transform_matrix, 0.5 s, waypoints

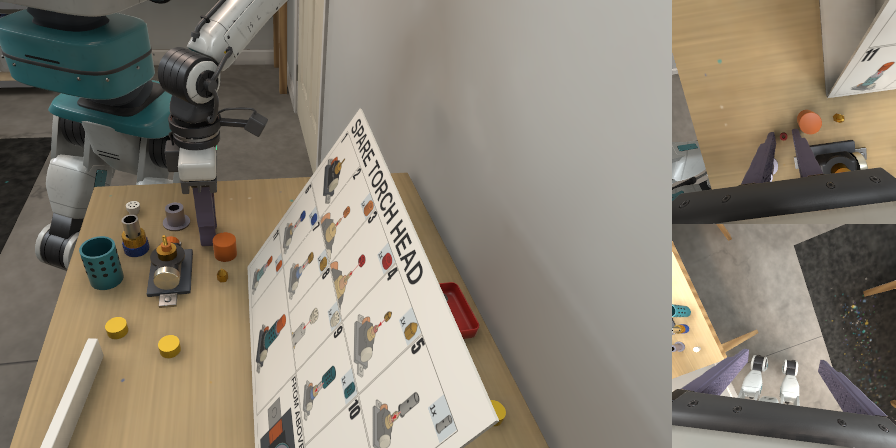R 439 -30 279, 0 0 -100, 0 -100 0, 128. L 342 467 15, 0 0 -100, 88 48 0, 31. Base. Camera 880 829 547, -75 -21 -63, -32 95 6
right matrix: 1.000 0.000 -0.001 0.439 0.000 -1.000 0.001 -0.030 -0.001 -0.001 -1.000 0.279; gripper: 0.128
left matrix: -0.482 0.876 0.000 0.342 0.876 0.482 -0.002 0.467 -0.001 -0.001 -1.000 0.015; gripper: 0.031
base: 0.000 0.000 0.000

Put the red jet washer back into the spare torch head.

left matrix: -0.481 0.877 0.000 0.342 0.877 0.481 -0.001 0.467 -0.001 0.000 -1.000 0.021; gripper: 0.000
